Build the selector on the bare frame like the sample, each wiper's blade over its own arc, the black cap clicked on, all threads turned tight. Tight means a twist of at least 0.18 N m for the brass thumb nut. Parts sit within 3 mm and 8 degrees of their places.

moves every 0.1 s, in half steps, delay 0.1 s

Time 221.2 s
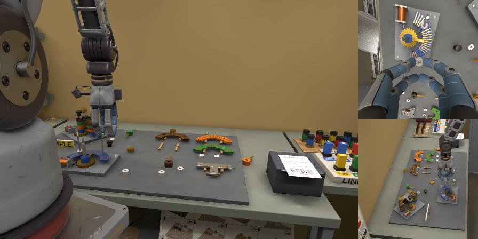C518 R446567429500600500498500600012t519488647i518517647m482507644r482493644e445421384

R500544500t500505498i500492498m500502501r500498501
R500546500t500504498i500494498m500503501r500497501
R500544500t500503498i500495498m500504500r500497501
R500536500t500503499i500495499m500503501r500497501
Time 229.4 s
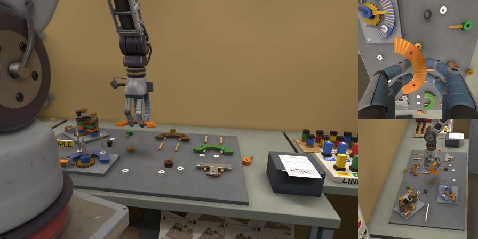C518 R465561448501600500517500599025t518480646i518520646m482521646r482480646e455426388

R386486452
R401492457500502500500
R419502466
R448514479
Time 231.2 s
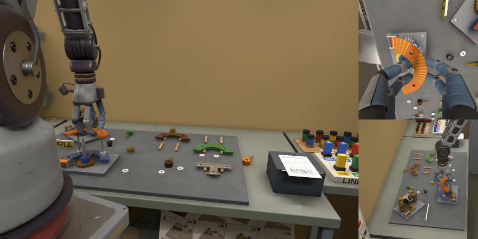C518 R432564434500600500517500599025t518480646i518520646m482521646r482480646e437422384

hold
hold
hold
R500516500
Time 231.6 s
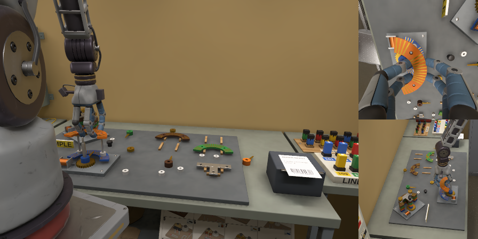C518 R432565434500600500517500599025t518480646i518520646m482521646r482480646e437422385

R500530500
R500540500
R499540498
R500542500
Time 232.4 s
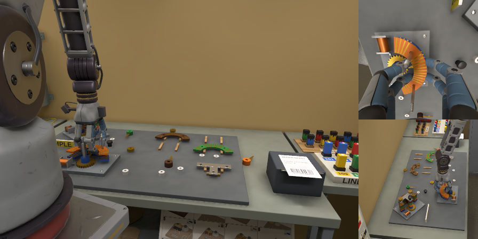C518 R432579434500600500517500599025t518480646i518520646m482521646r482480646e436431394

Rt500499500i500501500m500501500r500499500
hold
hold
Rt500499500i500501500m500501500r500499500
Rt500498500i500502500m500502500r500498500
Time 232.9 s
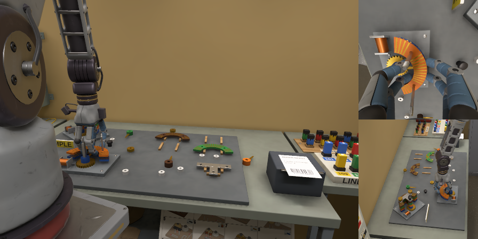C518 R432579434500600500517500599030t518477646i518523646m482523646r482477646e436432394

Rt500498500
hold
Rt500499500i500501500r500499500
Rm500501500r500499500
Ri500501500r500499500
Rt500499500
R500494500t500501500i500499500m500499500r500501500
R500464500t500503499i500495499m500495499r500505499
R500430500t500501500i500499500m500499500r500501500
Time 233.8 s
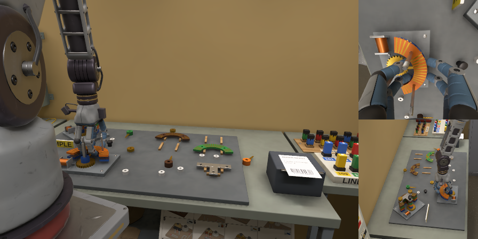C518 R432579434500600500517500599034t518475646i518525646m482525646r482475646e436431394

R500412500t500503499i500496499m500496499r500504499
R506414501t500500501i500501501m500501501r500499501
R524438501
R548468500
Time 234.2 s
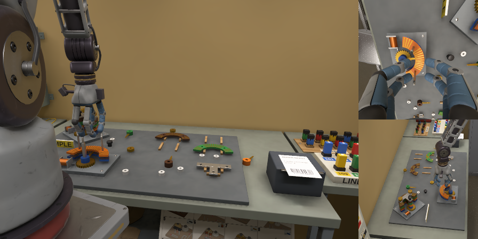C518 R433560434500600500516499599029t518477646i518522646m482522646r482478646e439419381

R574490500499498498500i500501500r500499500
R595502501501496497500
R613510501501496497500
R621512501500494496500
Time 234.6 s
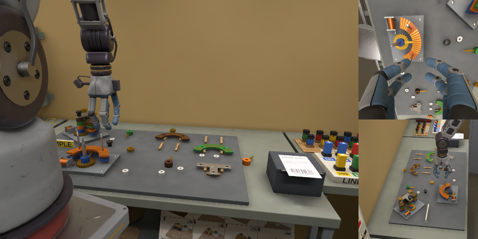C518 R448558434501600500515499599031t518477647i518523647m482523647r482477647e446418380

R623514499498494494500
R621514501500494493500
R621512501501494494500
R623512499500494496500
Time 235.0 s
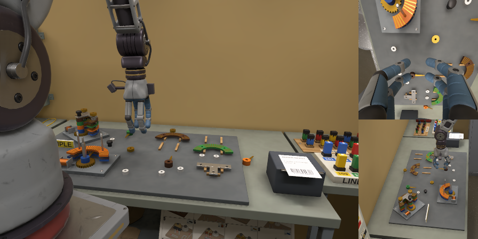C518 R475561434504600500511499599031t518477647i518524647m482523647r482476647e459421382

R623514499498494494500
R621514501500494493500
R623512502501494494500
R623512502500494496500
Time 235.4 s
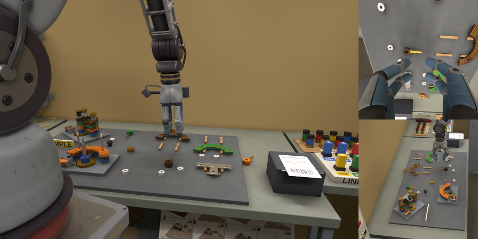C518 R502564434508600500506499600031t518477647i518524647m482523647r482476647e474426383

R621514501498494494500
R621514501500494493500
R621514501501494494500
R621514501501494494500
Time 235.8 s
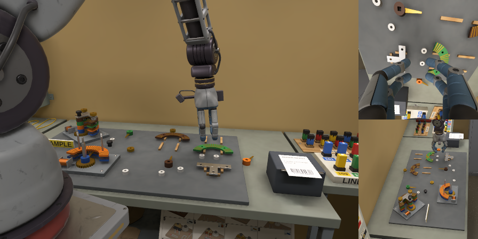C518 R529566434511599500502500600031t518477647i518524647m482523647r482476647e488433383

R614512500500494496500
R601512502500496496500
R578520500500498496500
R554530499
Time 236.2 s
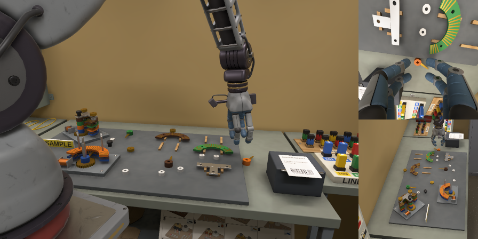C518 R554569434514599500498500600031t518477647i518524647m482523647r482476647e501442383

R526546500
R508554502
R501538502
R499516498
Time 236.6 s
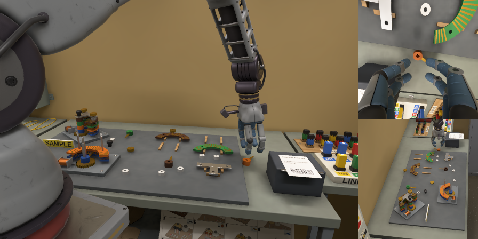C518 R561578434515599500497500600031t518477647i518524647m482523647r482476647e506450385

R499504498
hold
hold
R503518501500498500500
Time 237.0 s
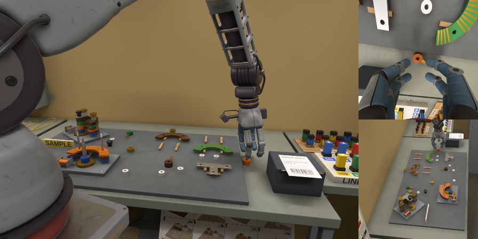C518 R561581434515599500497500600031t518477647i518524647m482523647r482476647e507451385

R506536501
R507538500
R504526500
R502514499
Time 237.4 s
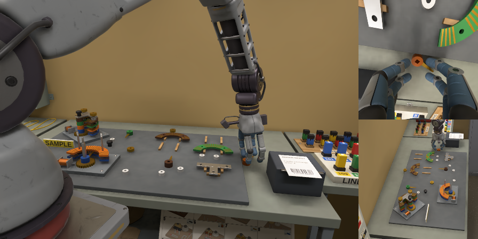C518 R562586434515599500496500600031t518477647i518524647m482523647r482476647e509456387

hold
hold
Rt500502500i500498500m500498500r500502500
Rt500506500i500495500m500494500r500505500
Ri500495500r500505500
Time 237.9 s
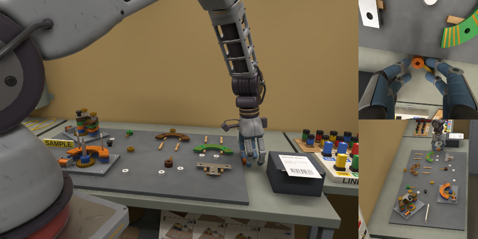C518 R562588434515599500496500600029t518478647i518523647m482522647r482477647e509457387

Rt500506500i500495500m500494500r500505500
Rt500500499i500499500m500495500r500505500
Rt500504498i500494498m500495498r500504499
Rt500509497i500487496m500491496r500509497
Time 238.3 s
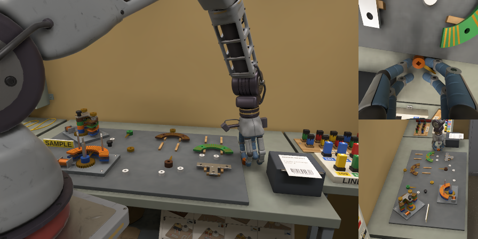C518 R562588434515599500496500600023t518482647i518521647m482516647r482483647e509457387

Rt500513496i500482493m500486494r500514494
Ri500482493
Rt500513496i500481493m500492497
Rt500513495
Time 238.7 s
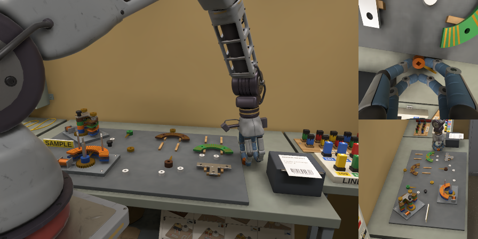C518 R562588434515599500496500600020t518483647i518519647m482506643r482493643e509457387

hold
hold
R500462500
R498422501
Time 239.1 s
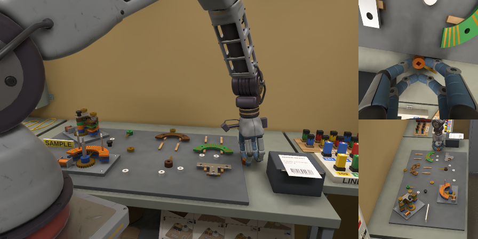C518 R562587434515599500496500600020t518483647i518519647m482505643r482493643e509457387

R498402501
R496412498
R488436481
R481464462
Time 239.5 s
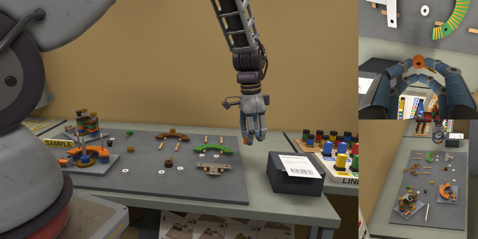C518 R561567432515599501496500600020t518483647i518519647m482505643r482493643e503442381

R471486436
R462498415
R458504408
R458506408
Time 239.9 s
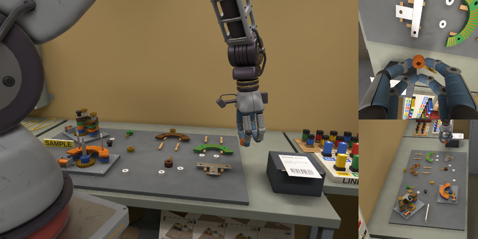C518 R553566416515599501496500600020t518483647i518519647m482505643r482493643e500432372

R462508418
R469516430
R475526442
R477534453
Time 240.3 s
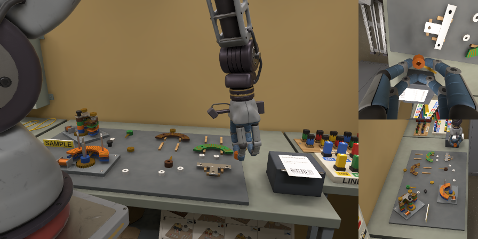C518 R546569400515599501496500600020t518483647i518519647m482505643r482493643e499427366

R481546462
R486554471
R492558484
R498552494
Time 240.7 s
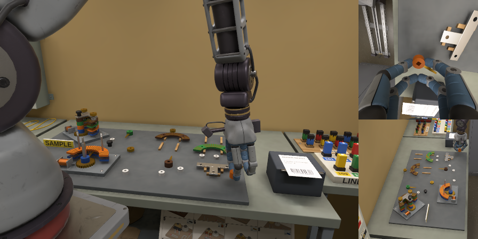C518 R543580393515599500496500600020t518483647i518519647m482505643r482493643e504432368

R500532500
R500510500
hold
hold
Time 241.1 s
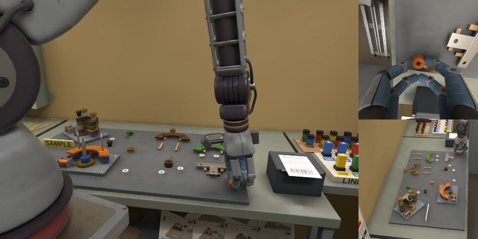C518 R543584393515599500496500600020t518483647i518519647m482505643r482493643e506435370

R501500502
R501504502
R500506500
R500506500
R500504500
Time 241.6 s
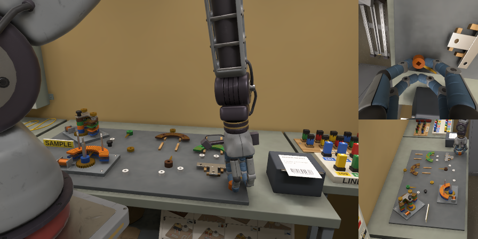C518 R543585394515599500496500600020t518483647i518519647m482505643r482493643e506436371

R500500500
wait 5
Ri500482494m500495498
Rt500506498i500491497m500498499r500503499
Rt500499500i500499500m500499500r500500501
Ri500501500m500501500r500499500
hold
Rt500499500i500501500m500501500r500499500
Ri500501500m500502500r500498500
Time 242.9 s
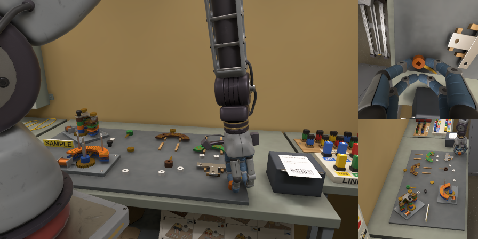C518 R543585394515599500496500600024t518481647i518521647m482507643r482492643e506436370

Rt500495500i500505500m500507501r500494501
Rm500512502r500489502
Rm500512503r500489503
Rm500509502r500492502
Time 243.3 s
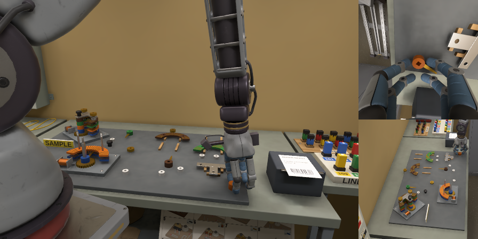C518 R543585394515599500496500600033t518477647i518525647m482515645r482484645e506436371

Rm500506501r500495501
hold
R500486500
R500464500r500499500
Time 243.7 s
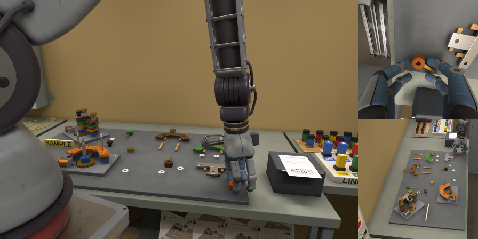C518 R543585394515599500496500600034t518476647i518526647m482523646r482478646e506436371

R499460498503518501500i500499499
R497474499507548503500
R496488498509566506500t501500500i500498500
R496494498509572506500i500498500
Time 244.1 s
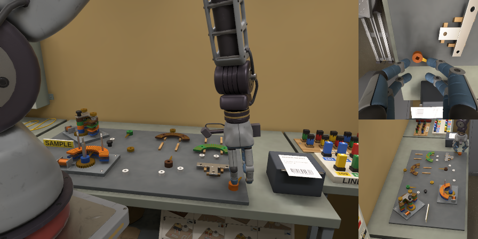C518 R542578393514599500520497598033t518476647i518525646m482523646r482477646e503431368

R493498497508576505500
R491498497508576505500i500499500
R492498495508574505500
R492500495506574506500
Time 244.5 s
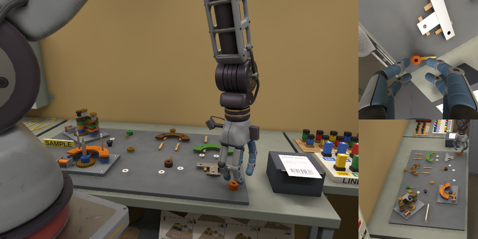C518 R541578393510600500569493572031t519476647i518524646m482523646r482477646e503431367

R492502495506576506500
R493500497505576504500
R493500497503574505500
R492500498503574505500
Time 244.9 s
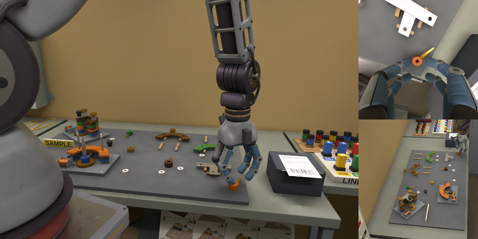C518 R539578392506600500597494523031t519476647i518524646m482523646r482477646e504430366

R492502495503576505500
R492502495500576504500
R492502495500572504500
R491502497500568504500
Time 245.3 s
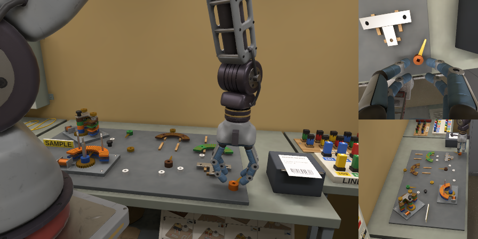C518 R537578391502600500594498467031t519476647i518524646m482523646r482477646e504431366

R492502495500552504500
R496502498501526502500
R499500498500508500500
hold
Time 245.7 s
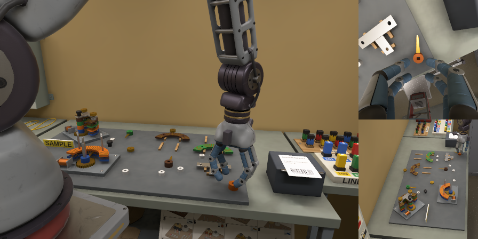C518 R536578390500600500579500439031t519476647i518524646m482523646r482477646e505431365

hold
R500518500500498500500
R500536500500496500500
R502536499500496500500
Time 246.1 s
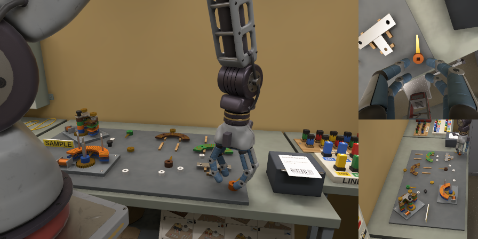C518 R536581390500600500580500440031t519476647i518524646m482523646r482477646e505432366

R502526499
R500514500
hold
hold
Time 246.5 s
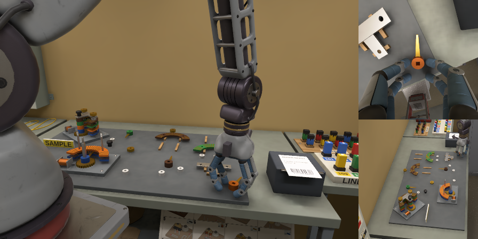C518 R536586390500600500581500441031t519476647i518524646m482523646r482477646e508436368

Rt500503499i500499500m500499500r500501500
Rt500506499i500495500m500496500r500504500
hold
Rt500504500i500495500m500496500r500504500
Rt500499500i500501500m500496500r500504500
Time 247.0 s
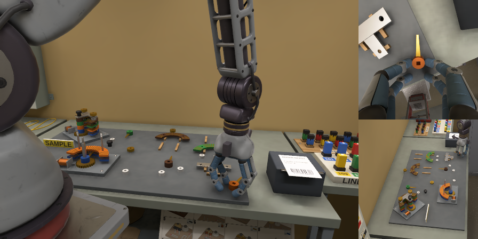C518 R536586390500600500581500441023t519481646i518521647m482519646r482481646e508436368

Ri500501500m500496500r500504500
Rt500501500i500499499m500499500r500501500
Rt500506499i500492498m500496499r500505499
Rt500510497i500486496m500490496r500511496
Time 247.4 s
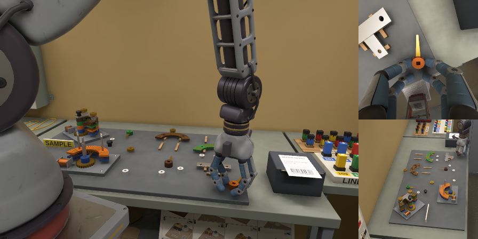C518 R536586390500600500581500441024t519481647i518521646m482516646r482484646e508436368

Rt500512496i500482494m500486494r500514494
hold
Rt500513496i500482494m500493498r500507498
Rr500505498
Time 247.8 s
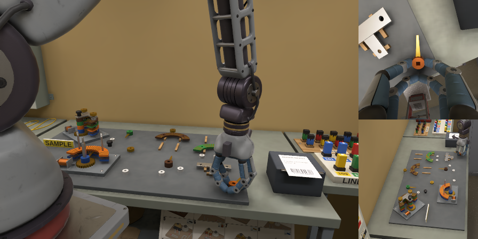C518 R536586390500600500581500441020t519482647i518519646m482506642r482494642e508436368

Rm500495498
hold
R500496500
R500474500
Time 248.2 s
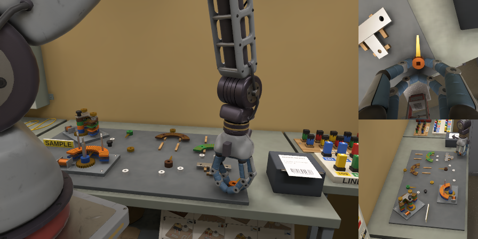C518 R536585390500600500581500441020t519483647i518519647m482506642r482494643e508436368

R498452501
R482450505
R462460510500498500500
R434470516500494500500
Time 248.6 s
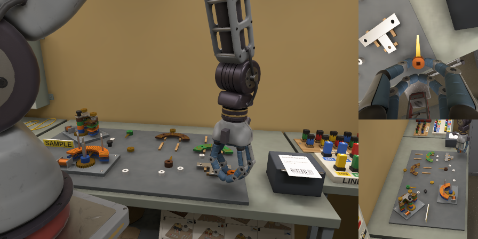C518 R533577391500600500581500441020t519483647i518519647m482506642r482494643e503430365

R412474523500490500500
R396476526500486500500
R387476527500484500500
R382476528498482501500
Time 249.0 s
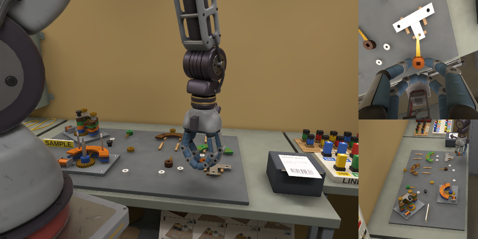C518 R513571396501600500586500448020t519483647i518519647m482506642r482494643e491423368

R382474531498482501500
R382474531501484502500
R384476530501484502500
R384476530501484502500
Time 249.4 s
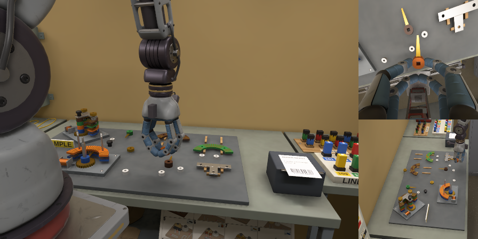C518 R488565403501600500591499460020t519483647i518519647m482506642r482494643e473417370

R384476530501484502500
R385476528501484502500
R388478529498484501500
R388482529498484501500
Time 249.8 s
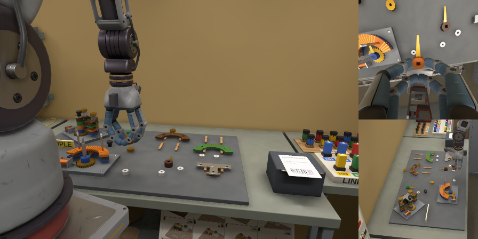C518 R462560409501600500596499471020t519483647i518519647m482506642r482494643e456413370

R388490529501484502500
R394498527501486502500
R406504524499490503500
R429504519499494503500
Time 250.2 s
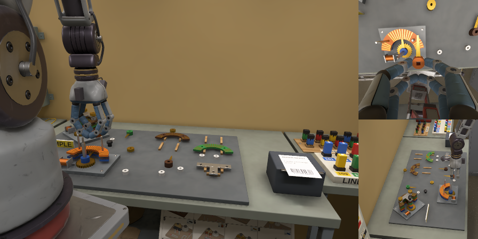C518 R436559416501600500599499483020t519483647i518519647m482506642r482494643e440413372

R451502512
R474502507
R488502503500500500500
hold
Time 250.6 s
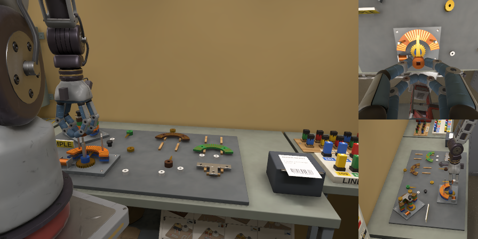C518 R429559418500600500599500484020t519483647i518519647m482506642r482494643e436414373

hold
hold
hold
R501502502
R501506502
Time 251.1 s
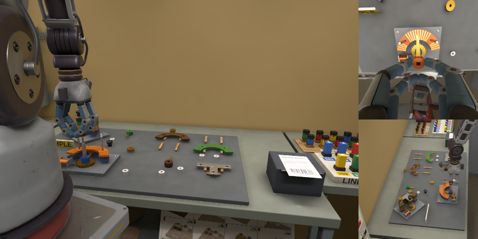C518 R429559418500600500599500484020t519483647i518519647m482506642r482494643e436414373

R500510500
R502510499
R500510500
R500510500
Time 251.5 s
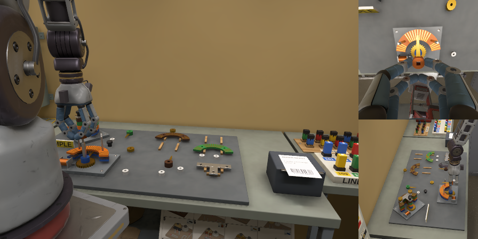C518 R429561418500600500599500484020t519483647i518519647m482506642r482494643e435415374

R500510500
R500510500
R500510500
R500510500
